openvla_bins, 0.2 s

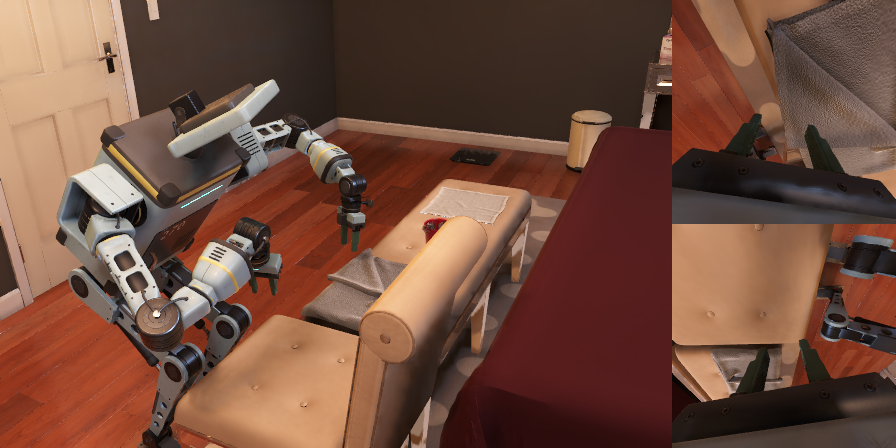R -191 173 1700, 7 72 69, -98 -8 18, 43. L 44 69 2163, -5 94 33, 48 31 -82, 61. Camera 1546, -4 -91 -42

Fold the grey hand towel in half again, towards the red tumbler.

128 128 128 128 128 128 99 111 137 110 133 156 134 142
